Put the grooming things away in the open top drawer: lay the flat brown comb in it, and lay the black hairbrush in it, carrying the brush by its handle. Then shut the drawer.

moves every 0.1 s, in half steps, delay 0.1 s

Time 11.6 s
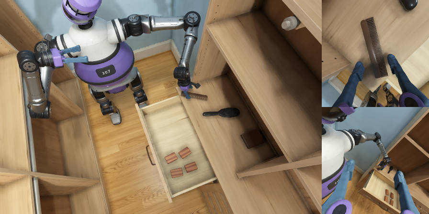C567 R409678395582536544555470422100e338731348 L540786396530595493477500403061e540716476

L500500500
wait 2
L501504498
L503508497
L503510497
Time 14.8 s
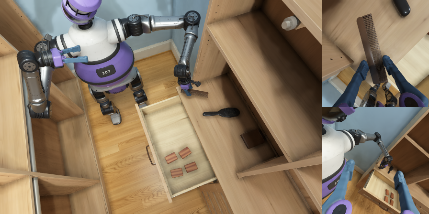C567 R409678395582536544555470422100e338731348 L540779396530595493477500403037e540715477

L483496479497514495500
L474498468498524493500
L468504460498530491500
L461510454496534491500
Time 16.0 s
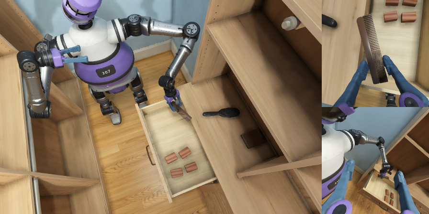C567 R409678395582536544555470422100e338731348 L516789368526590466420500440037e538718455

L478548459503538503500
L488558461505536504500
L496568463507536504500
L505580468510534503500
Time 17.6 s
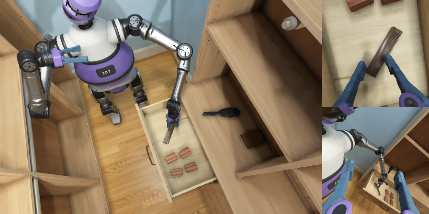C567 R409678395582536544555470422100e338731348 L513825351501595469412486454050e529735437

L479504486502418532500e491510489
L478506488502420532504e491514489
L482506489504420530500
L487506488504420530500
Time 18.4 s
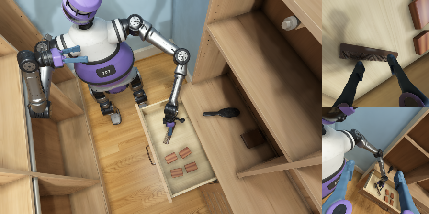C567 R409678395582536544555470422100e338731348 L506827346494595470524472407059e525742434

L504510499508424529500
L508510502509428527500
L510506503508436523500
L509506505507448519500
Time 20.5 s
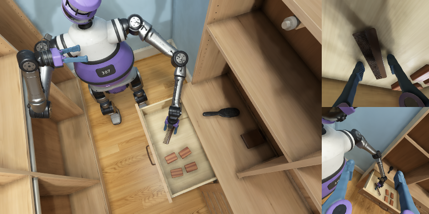C567 R409678395582536544555470422100e338731348 L508834346489595471593500464059e523747434

hold
hold
hold
hold
L500500500500500500475
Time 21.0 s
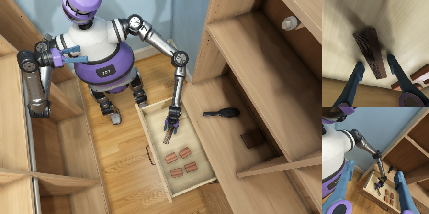C567 R409678395582536544555470422100e338731348 L508834346489595471593500464059e523747434

hold
hold
hold
hold
hold
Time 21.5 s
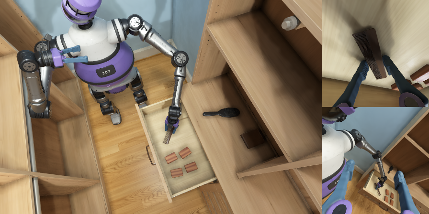C567 R409678395582536544555470422100e338731348 L508834346489595471593500464037e523747434

L500498500
L500488500
L500474500
L501450502
L503440505
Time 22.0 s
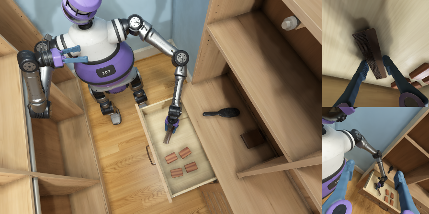C567 R409678395582536544555470422100e338731348 L508830346489595471593500464037e525744435

L501460504
hold
hold
hold
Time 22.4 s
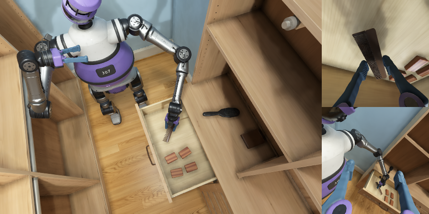C567 R409678395582536544555470422100e338731348 L508823347489595471593500464037e527742437

L507498498500494500500
L514500494500486500500
L519504491500478500500
L522508489500472500500
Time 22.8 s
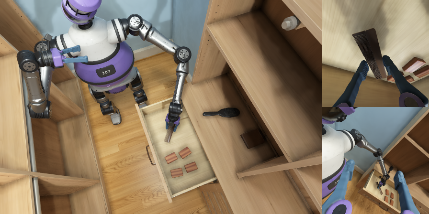C567 R409678395582536544555470422100e338731348 L510823346491595471595500469037e527742437

L525508490500468500500
L525510492500466500500e496498493
L524514494500466500500
L521514498500466500500
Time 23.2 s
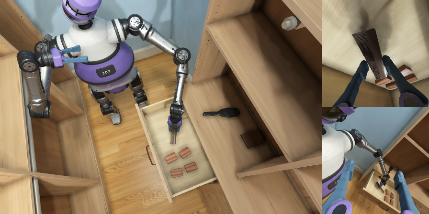C567 R409678395582536544555470422100e338731348 L516825344498595469600500495037e525743435

L518516501500468500500
L514516502500474500500
L510520503500478500500
L508524502500482500500
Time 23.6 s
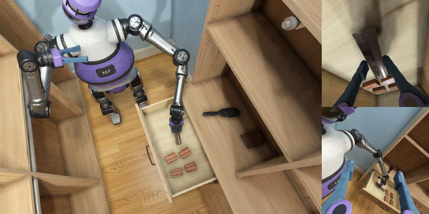C567 R409678395582536544555470422100e338731348 L519829344505595470598500517037e524745434

L503524503500488500500
L501522502500494500519
hold
L500504500
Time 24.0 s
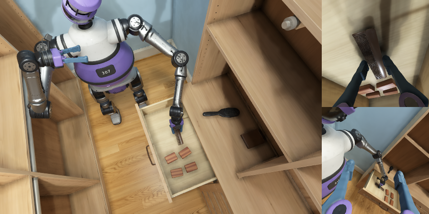C567 R409678395582536544555470422100e338731348 L520833345507595470597501525037e523747434

hold
hold
hold
L500478500
L501452498499502498500
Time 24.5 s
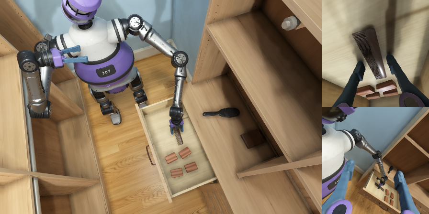C567 R409678395582536544555470422100e338731348 L520834345507595470597501525056e523747433

L504428495499504496500e521460506
L507412491500508494500
L509400484501514490500
L513396477502520484500
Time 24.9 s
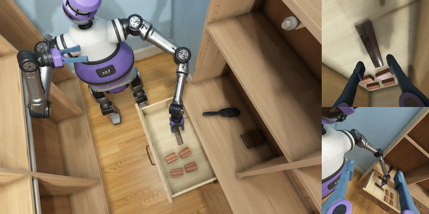C567 R409678395582536544555470422100e338731348 L521819344509595469598498522056e527740435

L523398469505528474500
L534404466507538467500
L546418467516548459500e488450468
L557432474524554453500e484450467
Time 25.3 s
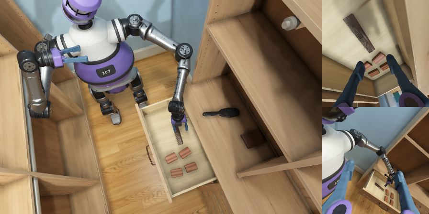C567 R409678395582536544555470422100e338731348 L527794337522593470597476495056e527727430

L566446487532556453500
L572460503540554455500
L577468521546552461500
L581470537553550467500
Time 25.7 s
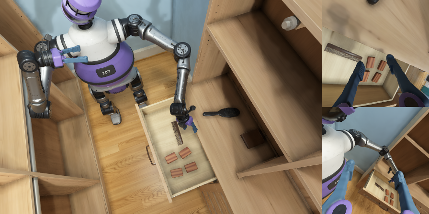C567 R409678395582536544555470422100e338731348 L540784335540589479576455454056e525721425

L586472551557548474500
L585474559559546481500
Re502500501 L581478566557542489500e506478508
L574482568554536494500
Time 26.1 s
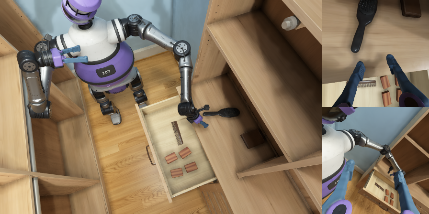C567 R409678395582536544555470422100e338731348 L558778346553585498544471415056e525717425

L564486559544528500500
L551496549534520503500
L536508535522512502500
L521514520513506499500
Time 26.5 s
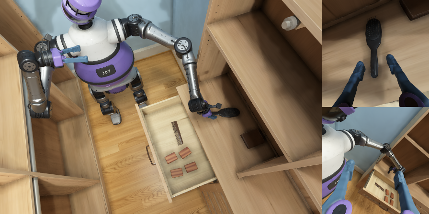C567 R409678395582536544555470422100e338731348 L573776360555582516522504402056e527715428

L510510507
L504504501502502501500
L500500500
hold
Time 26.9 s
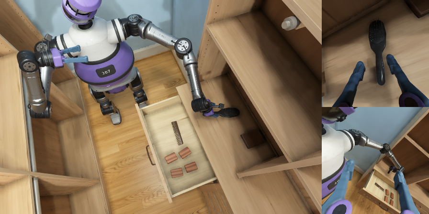C567 R409678395582536544555470422100e339731348 L575777362555582518519508402056e527716428

L498502499
L501516496
L502532494
L501540496
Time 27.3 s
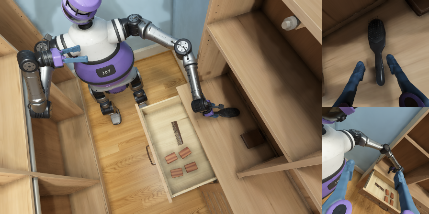C567 R409678395582536544555470422100e338731348 L575781361555582518519508402056e526718427

L501542498
L498534499
L498522499
L500510500
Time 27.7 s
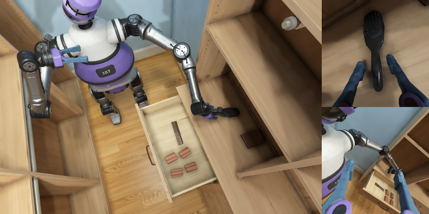C567 R409678395582536544555470422100e338731348 L575788361555582518519508402056e525721426

hold
hold
L500500500500500500460
L500500500500500500460
L500500500500500500460
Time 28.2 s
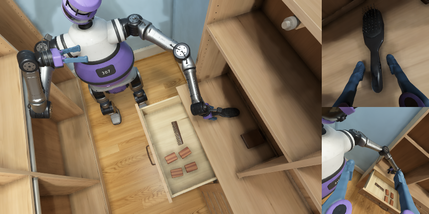C567 R409678395582536544555470422100e338731348 L575789361555582518519508402056e525722426

hold
L500500500500498500460
hold
L500494500
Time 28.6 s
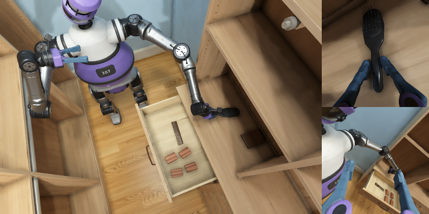C567 R409678395582536544555470422100e338731348 L575789361555582518520508402027e524722425

L500484500
L498464499
L492444498e507464510
L490446497
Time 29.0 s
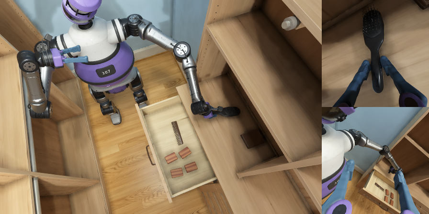C567 R409678395582536544555470422100e339732348 L575781361555582518520508402026e526717427

L494472498
hold
hold
hold
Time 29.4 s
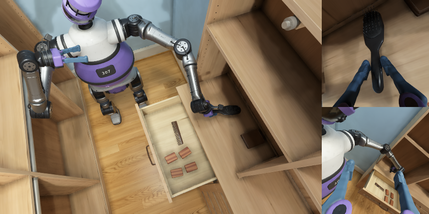C567 R409678395582536544555470422100e339731348 L574778361554582518520508402026e526716427

L483486501502508501500
L464474502506516502500
L445466510513524504500
L431466516521534506500
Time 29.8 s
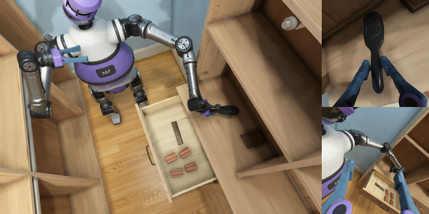C567 R409678395582536544555470422100e339731348 L569774361555582516512512401026e527713429

L425470523525540507500
L422474526529542508500
L421478530530542511500e507474519
L421480532532540511500e503476511
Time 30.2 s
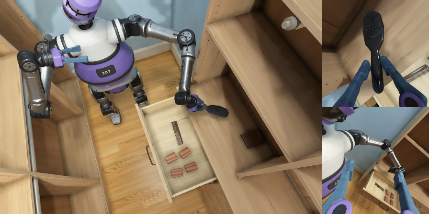C567 R409678395582536544555470422100e339732348 L552768366556582514480530407026e530708435

L420482534534538512500e499480504
L419484536534538512500
L419486536536538512500
L421488538537536515500
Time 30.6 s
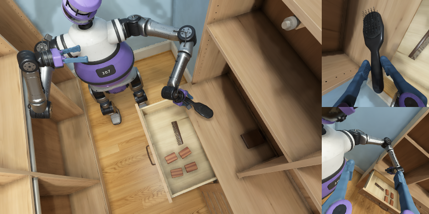C567 R409678395582536544555470422100e339731348 L532764374553583519448550430026e531703437

L419490538537534517500e485468486
L418492540536532518500e482462483
L420494540538528521500e481468480
L420496540539528525500e479476478
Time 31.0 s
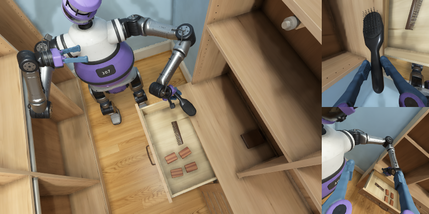C567 R409678395582536544555470422100e339731348 L514762383547583529427556461026e527697434

L420498540538526529500e479474480
L422502543535524532500e481482480
L422504541532522536500e490500485
L423506539530520540500e496514486
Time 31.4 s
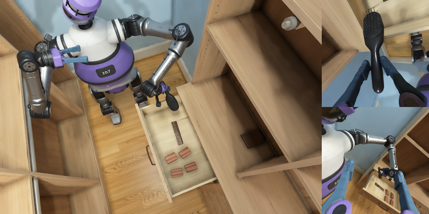C567 R409678395582536544555470422100e339731348 L497762392535583543410543490026e524694430

L423508537527516543500e501522490
L424512535523514546500e505526495
L426516533515514550500e510530503
L429516530511512551500e514534508
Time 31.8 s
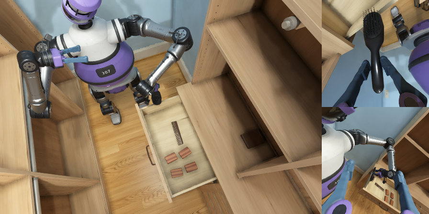C567 R409678395582536544555470422100e338732348 L481765399513584553401510507026e525699429

L430518526504510551500e517536513
L431522522498508551500
L432524521491506554500
L434526515486506552500
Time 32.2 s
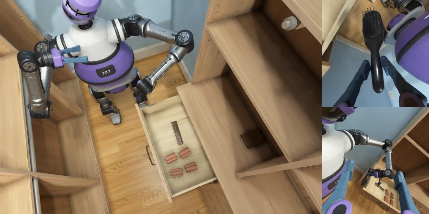C567 R409678395582536544555470422100e338732348 L468769404488584554404477514026e527705431

L435530511478506548500
L438532508473506544500
L439534502466506540500
L440538498461506537500
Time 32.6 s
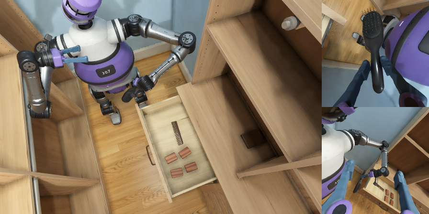C567 R409678395582536544555470422100e338731348 L454775406462583540417450526026e532715437

L443540495456506531500
L445544489454506524500
L444548484451508518500e502530509
L445552481449510513500e493532496
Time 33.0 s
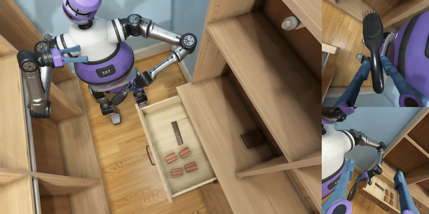C567 R409678395582536544555470422100e338731348 L440786404446583512431448551026e534725443

L445556474448512506500e486528477
L446560470448514500500e479528463
L447566467450516494500e470546458
L448574465453518491500
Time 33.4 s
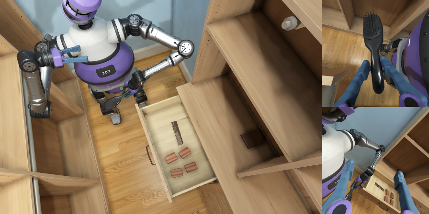C567 R409678395582536544555470422100e339731348 L430797399445583489438468572026e531729438

L450582463456520488500
L454586462462520487500
L464582467470518489500
L473578476478514490500e459546476
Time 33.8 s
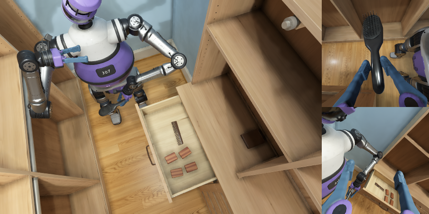C567 R409678395582536544555470422100e338731348 L419815391450582472448497585026e522744429

L484570483487510494500e467526476
L491558489493506496500e475520485
L495542495497504497500e484520498
L496528499498502499522e491516502
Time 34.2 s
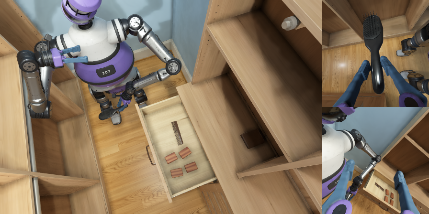C567 R409678395582536544555470422100e339731348 L416829388452582469454507589026e514751425

L501514498
L500506500
hold
hold
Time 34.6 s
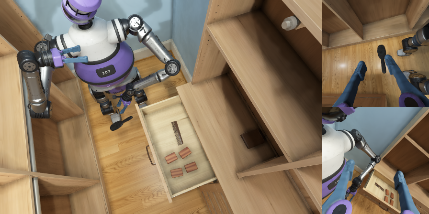C567 R409678395582536544555470422100e338731348 L416832388451581468455508589048e513753425

hold
L503524505501500498500
L506552510503502497500
L508572517504504495500
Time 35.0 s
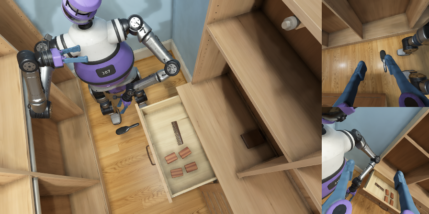C567 R409678395582536544555470422100e338731348 L416836389452582469455507589048e512755425

L509584519504504495500
L511590520505504495500
L509586519504504493500
L508570517504504495500e472522494
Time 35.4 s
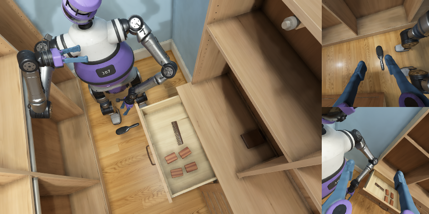C567 R409678395582536544555470422100e338731348 L418857393455585474459506591048e506763426

L505550512503502497500e477512492
L505528505
hold
hold
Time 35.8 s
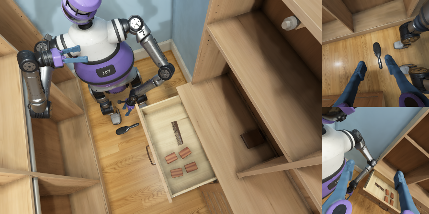C567 R409678395582536544555470422100e338731348 L419864395456586475460505591048e503765425

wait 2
R500504500 L500504500
R500512500e498512499 L500512500e501512498
R500522500e500522500 L500522500e501524498
R501530498e500530500 L500530500e501532498
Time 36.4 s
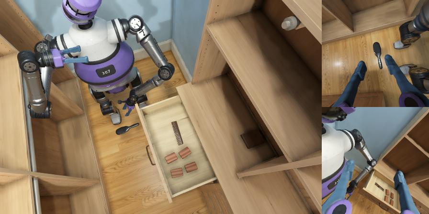C567 R409681395582536544555470422100e338734348 L419866395456586475460506591048e503768425

R500538500e500538500 L501538498e500536500
R500546500e498546501 L500546500e498544501
R500550500e498550501 L500550500e496546501
R500548500e498548501 L500548500e496544499
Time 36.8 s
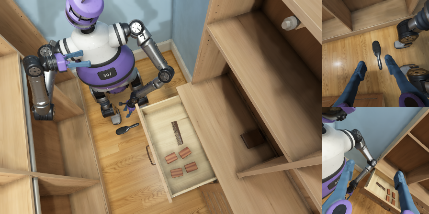C567 R409690395582536544555470422100e338744348 L419875395456586475460505591048e502777425

R500542500e500542500 L499542502e500542500
R500542500e500542500 L500542500e500542500
R500542500e500542500 L500542500e500542500
R500540500e500540500 L500538500e500540500
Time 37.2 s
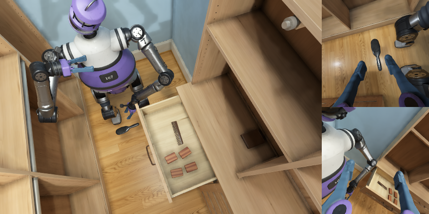C567 R409698395582536544555470422100e338751348 L419884395456586475459506591048e502784425

R500536500e502536501 L500536500e502538501
R500538500e500538500 L500540500e500540500
R500540500e500540500 L500540500e500540500
R500542500e500542500 L500540500e500540500
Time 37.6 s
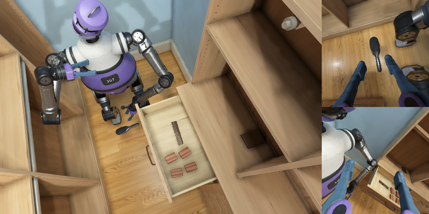C567 R409707395582536544555470422100e338760348 L419892395456586475460506591048e502793425

R500540500e500540500 L500538500e500540500
R500538500e500536500 L500538500e500540500
R500538500e500538500 L500540500e500540500
R500542500e500542500 L500542500e498542499
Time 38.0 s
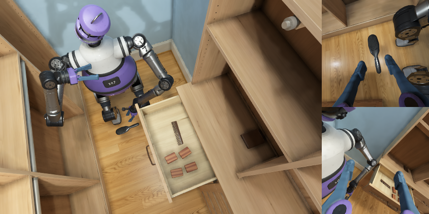C567 R409716395582536544555470422100e338769348 L419901395456586475460505591048e502802425

R500540500e502540501 L499540502e500540500
R500538500e500538500 L500538500e500540500
R500538500e500538500 L500538500e500540500
R500542500e500540500 L500542500e500540500
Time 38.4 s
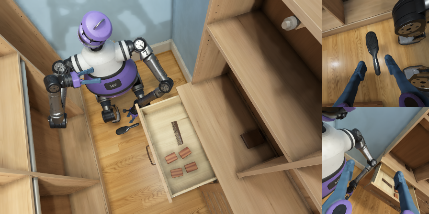C567 R409725395582536544555470422100e338778348 L419910395456586475460505591048e502811425

R500538500e500538500 L500540500e500540500
R500536500e500536500 L500536500e500538500
R500538500e500538500 L500536500e500538500
R500540500e500540500 L500538500e500540500
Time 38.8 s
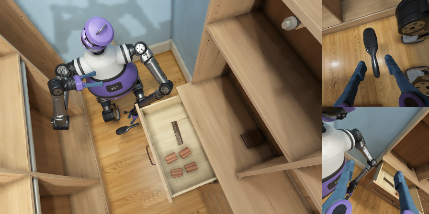C567 R409734395582536544555470422100e338789348 L419920395456586475460505591048e502821425

R500538500e502538501 L500538500e501540498
R500532500e502532499 L500532500e502536499
R500522500e503524497 L500524500e504528499
R500514500e502514499 L501514498e502518499
